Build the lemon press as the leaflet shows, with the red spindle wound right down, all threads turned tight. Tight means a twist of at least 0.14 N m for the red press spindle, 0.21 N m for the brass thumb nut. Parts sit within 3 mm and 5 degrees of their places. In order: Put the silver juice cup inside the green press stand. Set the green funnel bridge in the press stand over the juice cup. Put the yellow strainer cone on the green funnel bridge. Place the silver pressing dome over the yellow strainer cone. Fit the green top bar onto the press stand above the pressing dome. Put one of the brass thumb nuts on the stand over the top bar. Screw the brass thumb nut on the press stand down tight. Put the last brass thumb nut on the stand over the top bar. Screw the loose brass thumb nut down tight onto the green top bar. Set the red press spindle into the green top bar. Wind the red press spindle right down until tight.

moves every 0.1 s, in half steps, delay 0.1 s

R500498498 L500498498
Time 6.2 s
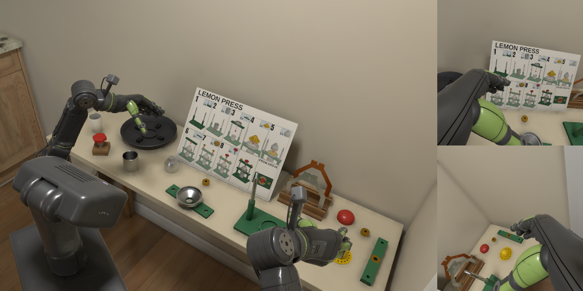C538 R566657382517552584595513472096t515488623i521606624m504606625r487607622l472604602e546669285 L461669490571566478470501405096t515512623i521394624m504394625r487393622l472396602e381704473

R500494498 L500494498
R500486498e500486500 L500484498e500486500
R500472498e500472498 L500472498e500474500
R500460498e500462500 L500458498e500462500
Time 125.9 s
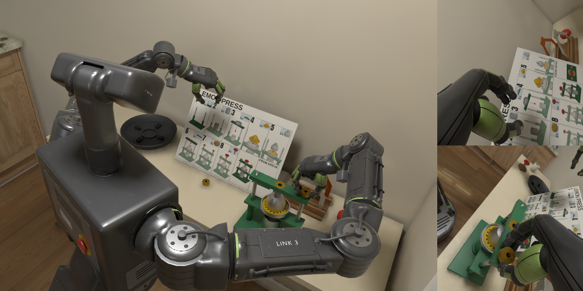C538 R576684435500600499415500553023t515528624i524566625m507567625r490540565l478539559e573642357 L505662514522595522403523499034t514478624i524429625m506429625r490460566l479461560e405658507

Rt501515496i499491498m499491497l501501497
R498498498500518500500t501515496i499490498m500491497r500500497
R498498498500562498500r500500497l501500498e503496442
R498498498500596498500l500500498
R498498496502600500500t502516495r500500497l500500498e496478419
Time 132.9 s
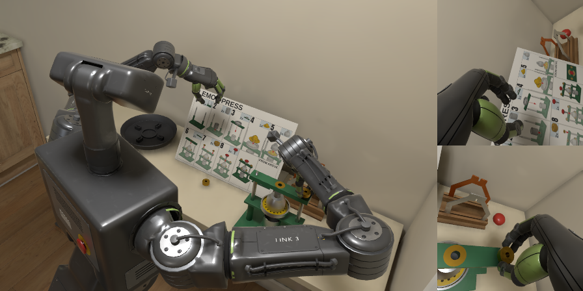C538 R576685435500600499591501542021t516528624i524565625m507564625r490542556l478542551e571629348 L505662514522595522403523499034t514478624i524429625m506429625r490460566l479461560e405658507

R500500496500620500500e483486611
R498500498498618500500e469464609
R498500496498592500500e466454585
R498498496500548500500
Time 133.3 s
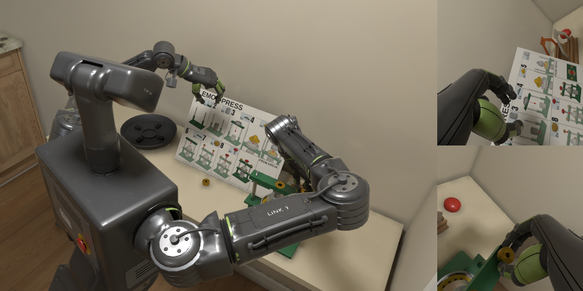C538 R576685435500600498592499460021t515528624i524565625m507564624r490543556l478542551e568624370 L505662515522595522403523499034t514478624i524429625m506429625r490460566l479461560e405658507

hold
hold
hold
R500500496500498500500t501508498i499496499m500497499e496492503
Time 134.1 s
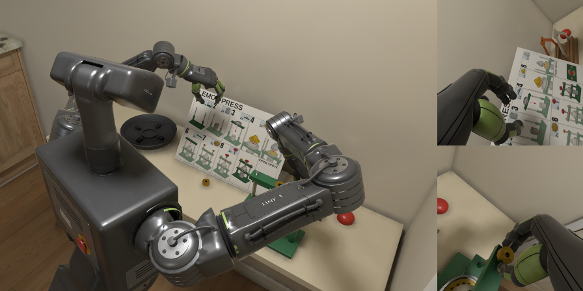C538 R576685435500600499588500453025t515526624i524567625m507566625r490543556l478542551e565618374 L505662514522595522403523499034t514478624i524429625m506429625r490460566l479461560e405658507

R500500498500408500500t500498500
R500496496500388500500r500499502l500499501
R500494496500386500500m500501500r501497503l501498505
R500496498502388500500i500501500r500498506l500499503e512520397
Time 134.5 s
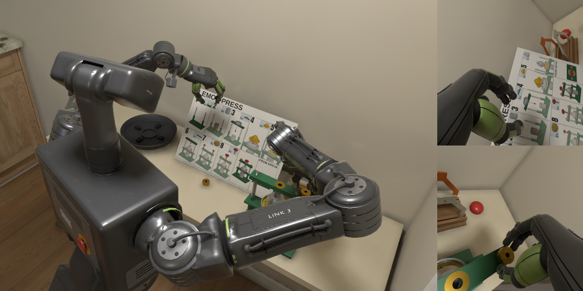C538 R576685435500600498598500518030t515524624i524569625m507568625r490542557l478541552e568618361 L505662514522595522403523499034t514478624i524429625m506429625r490460566l479461560e405658507

R500498500502390502500m500501501r500499504l501498503
R500498500500400500500l501498503
R500498500502412500500r500500502
R500498500502420502500r500500502l500500502
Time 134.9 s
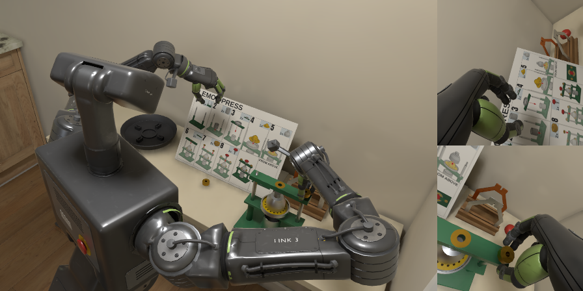C538 R576685435500600498559501581031t515524624i524570625m507570625r490540562l479539557e570623341 L505662514522595522403523499034t514478624i524429625m506429625r490460566l479461560e405658507

R500498498502424502500r500500502l500500502
R500496498502424500500r500500502
R500498500500424500500r500500502
R500498500500420500500r500500502l500501501e513560526
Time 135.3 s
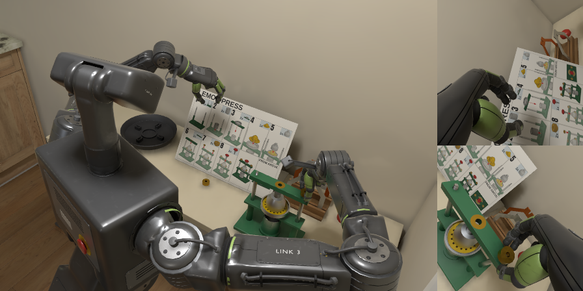C538 R576685435500600499506501600031t515523624i524570625m507570626r490540564l478538559e570628336 L505662514522595522403523499034t514478624i524429625m506429625r490460566l479461560e405658507

R498498500500414500500e514580538
R498502498500408500500e511574558
R498500498500398500500
R496496500502404500500
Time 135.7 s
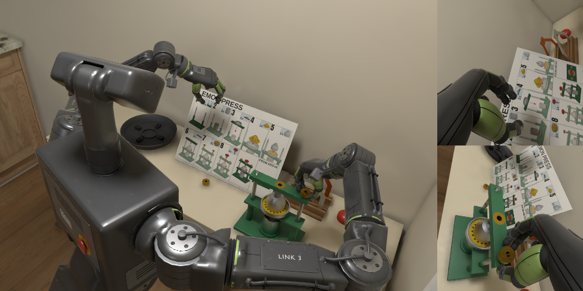C538 R576685435500600499445501583031t515523624i524570625m507570626r490540566l478539560e573642344 L505662514522595522403523499034t514478624i524429625m506429625r490460566l479461560e405658507

R496496500502444500500
hold
R498496496
hold
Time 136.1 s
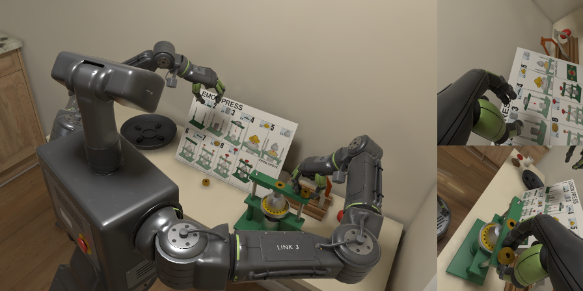C538 R576685435499600500420500560031t515523624i524570625m507570626r490540566l478539560e573644355 L505662514522595522403523499034t514478624i524429625m506429625r490460566l479461560e405658507

hold
hold
R500500500
hold
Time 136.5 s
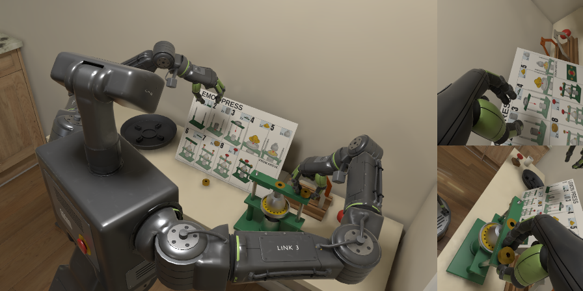C538 R576685435499600499420500560031t515523624i524570625m507570626r490540566l478539560e573644355 L505662514522595522403523499034t514478624i524429625m506429625r490460566l479461560e405658507

R500498498
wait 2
Rt500504500i500497500m500496500
Rt500505500i500495500m500494500
Rt500505500m500494500
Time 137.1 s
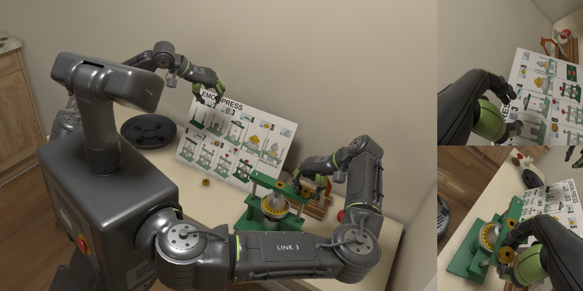C538 R576685435500600499420500560028t515525624i524568625m507568626r490540566l478539560e573644355 L505662514522595522403523499034t514478624i524429625m506429625r490460566l479461560e405658507

Rt500505500i500495500m500499500
Rt500505499i499498500m499497499
Rt501511496i499495498m499494497r500500498l501500498
R498500498500502498500t501517494i498492497m499491496r500500497
R498500498500538498500r500500497l501501497
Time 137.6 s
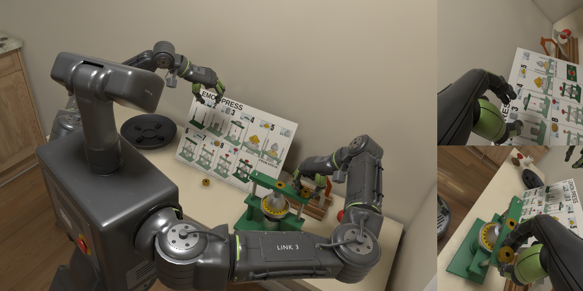C538 R576685436500600499420500560022t515528624i524566625m506565625r490540565l479539559e573644355 L505662514522595522403523499034t514478624i524429625m506429625r490460566l479461560e405658507

R498498496500584500500t502516496i499492498r500500497e503490428
R498496496500602500500i499492498r500500497l501500498
R498496496502596500500r500500497l500500498
R498498498502590500500
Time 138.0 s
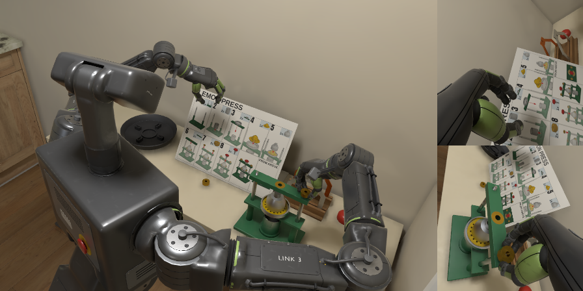C538 R576685435500600498465501594021t515529624i524566625m505564625r490540561l479540556e573642343 L505662514522595522403523499034t514478624i524429625m506429625r490460566l479461560e405658507

R498498498500588500500r500501497l500500498
R498498498500584498500
R498498500500586498500i498491498r500501497l500501498
R498498500500590500500
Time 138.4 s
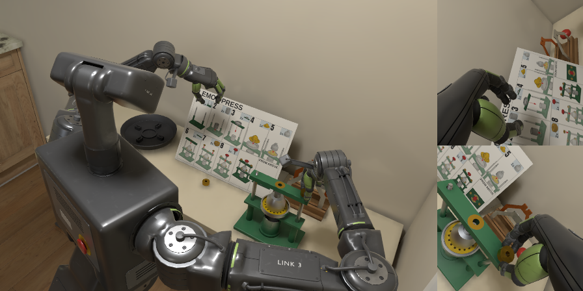C538 R576685435500600499527501596021t515529624i524566625m505564625r490541558l479540553e571639336 L505662514522595522403523499034t514478624i524429625m506429625r490460566l479461560e405658507

R498498500502594500500
R498498500502604500500t502516495r500501499l500501498
R498498500500612500500e503486589
R500498500498618500500
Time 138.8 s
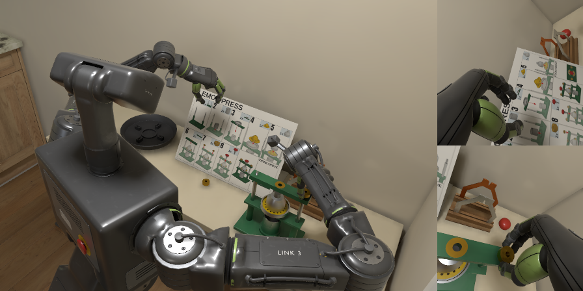C538 R576685435499600499584501555021t514529624i523565625m505563625r490541557l478542551e572637344 L505662514522595522403523499034t514478624i524429625m506429625r490460566l479461560e406658507

R500498500498620500500m501494498r499502499e491488612
R498498500498620500500e479462610
R498498498498612498500e465430605
R500496498498576498500t505517495m500494498e472446569
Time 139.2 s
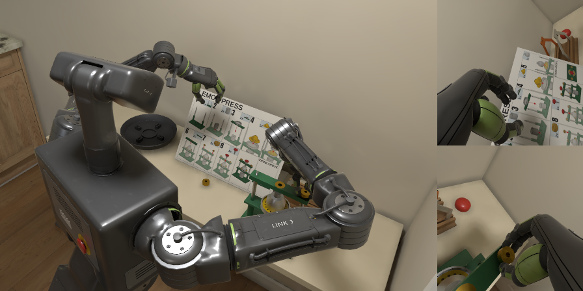C538 R576685435499600499596500472021t513528624i523565625m506564625r490543556l478542551e570632365 L505662514522595522403523499034t514478624i524429625m506429625r490460566l479461560e405658507

R500496498
hold
R500498496500502502500
hold
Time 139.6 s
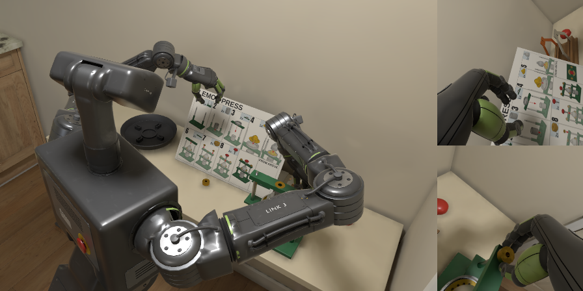C538 R576685435500600499587499451021t513528624i523565625m506564625r490543556l478542551e567626374 L505662514522595522403523499034t514478624i524429625m506429625r490460566l479461560e405658507

Rt504514496i499494498m500495498
Rt501505499i500498499m500498499e498494502
R502498498500498500500t500499500i500501500m500501500
R502498498500492500500t500497500i500503500m500503500e496484500
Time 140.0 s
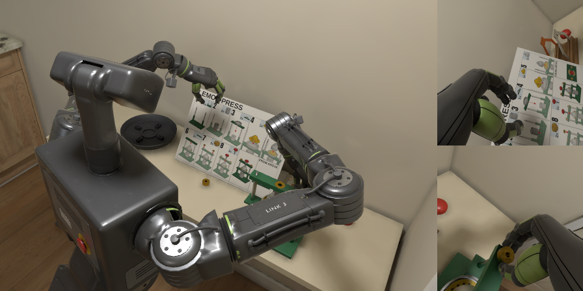C538 R576685435500600499587499451022t514527624i524565625m506564625r490543556l478542551e567625374 L505662514522595522403523499034t514478624i524429625m506429625r490460566l479461560e405658507

R500498498500484502500t500496500i500504500m500504500e497480492
R500498498500448502500m500503500
R500500496500410502500t500499500m500503500
R499498494500390500500t501500500r500499502l500499501
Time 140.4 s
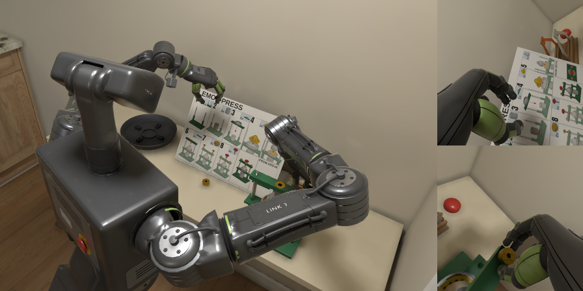C538 R576685435500600499597500477030t514523624i524569625m506568625r490543556l478542551e567622370 L505662515522595521403523499034t514478624i524429625m506429625r490460566l479461560e405658507

R499496494500384500500r500498506l501498505
R500496496500384500500m500501500r500498504l501498504
R500498498500388502500r500498506l501499506e503520406
R500500500502400502500r500499505
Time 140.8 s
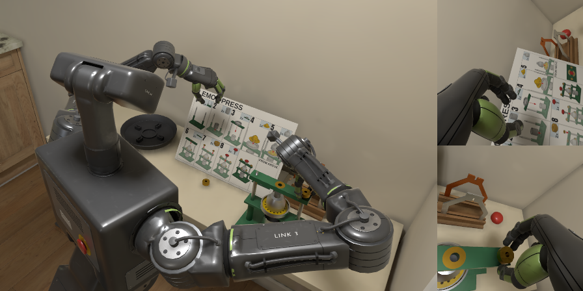C538 R576685435500600498582501557031t514523624i524569625m506570625r490541560l478540555e571625349 L505662514522595522403523499034t514478624i524429625m506429625r490460566l479461560e405658507

R502498500502410500500l500499504
R502498500502416500500l500500502
R500496500502420502500r500500501
R500498500500424502500r500500501
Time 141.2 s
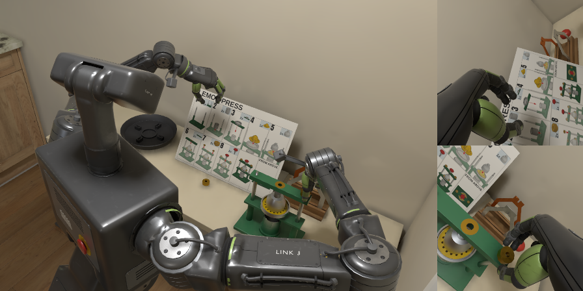C538 R576685435500600499530501595031t514523624i524569625m506570625r490540565l478539559e570629337 L505662514522595522403523499034t514478624i524429625m506429625r490460566l479461560e406658507

R500498500500422500500e507536511
R498498500500416498500e511560529
R498498500500412500500e511570546
R498500498500402500500
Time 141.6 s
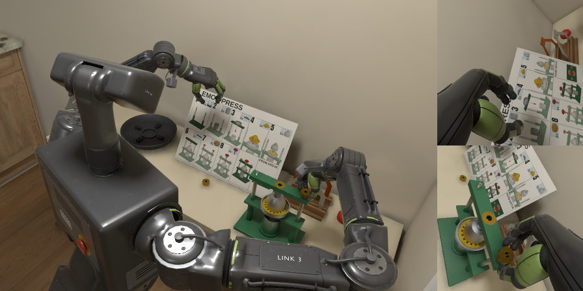C538 R576685435500600499472501596031t514523624i524569625m506570625r490540566l478539559e572637339 L505662514522595522403523499034t514478624i524429625m506429625r490460566l479461560e406658507

R498500498500392500500
R496498500500412500500
R496498502500454500500
hold
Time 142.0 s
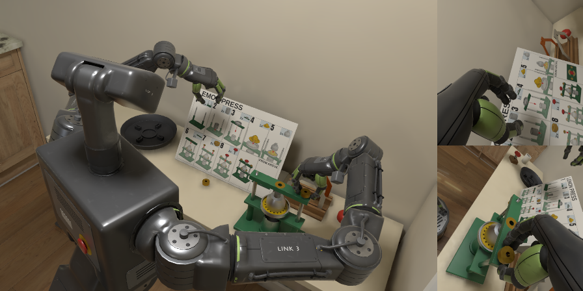C538 R576685436499600499419500559031t514523624i524569625m506570625r490540566l478539559e573645354 L505662514522595522403523499034t514478624i524429625m506429625r490460566l479461560e405658507

R498496496
hold
hold
Rt501505500i500495500m500495500
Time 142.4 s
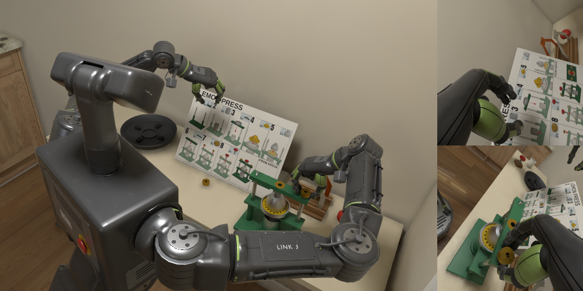C538 R576685435500600499418500557031t514523624i524569625m506570625r490540566l478539559e573645356 L505662514522595522403523499034t514478624i524429625m506429625r490460566l479461560e405658507

hold
R498498498i500495500m500495500
Rt500501500i500499500m500499500
Rt500506499i499497499m500498499r500500499l501500499
Rt501512497i499495498m500496498r500500497l501500497
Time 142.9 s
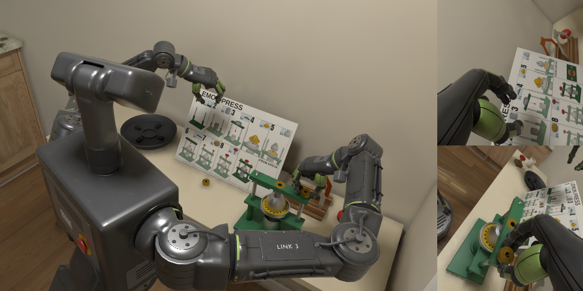C538 R576685436500600499418500558024t515526625i524566626m506565625r490540566l478539559e573645356 L505662514522595522403523499034t514478624i524429625m506429625r490460566l479461560e405658507

R498498498500508500500t501515496i499493498m500494498
R498498498500548500500r500500497
R498498498500588498500t502514496i499492498m500494498r500500497l500500498e501490422
R498498498502600498500t502511497i499494498m500496498l501500498e497476421
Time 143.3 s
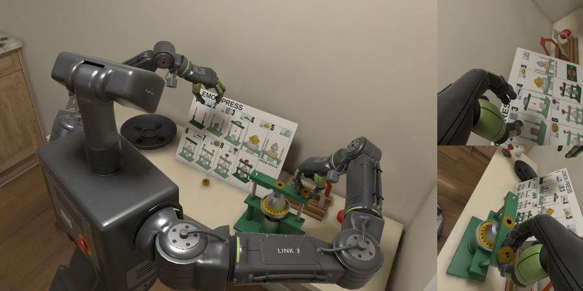C538 R576685436500600498434501575021t514528624i524565625m506564625r490540562l479539556e573645352 L505662514522595522403523499034t514478624i524429625m506429625r490460566l479461560e405658507

R498498498502594500500t502512497r500500497l501501498
R498498498502590500500t503515496i499492498m499494498r500501497l500501498
R500498498500588500500t503516495m499493497l500500498e495474473
R500496500500584500500r500501497l500500498
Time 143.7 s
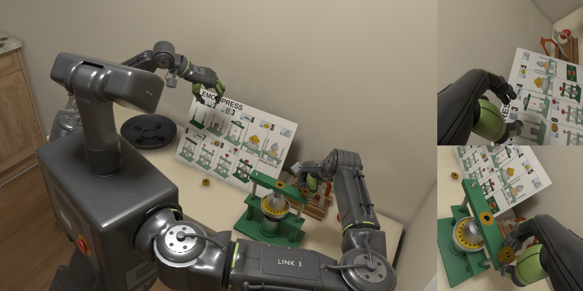C538 R576686435501600499497501600021t514528624i524565625m506564625r490541559l479540554e572640338 L505662514522595522403523499034t514478624i524429625m506429625r490460566l479461560e405658507

R498496500502584500500i498491498m500493498l500501498e499474508
R498498500502584500500t503511497i498494498m500496499r500501498
R500498498500584500500t503514496i498493498m500495498r500501499e502476536
R500498498500596500500t503516496i498492498m500494498r500502499l500501499
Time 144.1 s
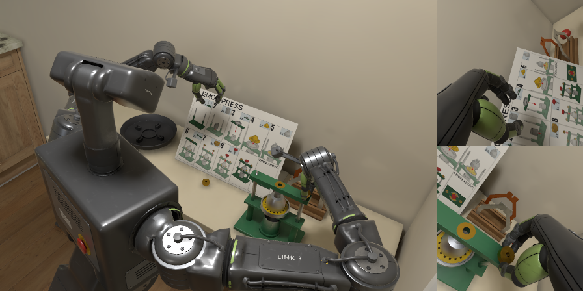C538 R576686435500600499555501584021t514528624i524565625m506564625r490542556l478541551e571635337 L505662514522595522403523499034t514478624i524429625m506429625r490460566l479461560e405658507

R498498498500610500500
R500498500500616500500i499491498
R500498498498618500500e493490610
R498498498498618500500e482480615
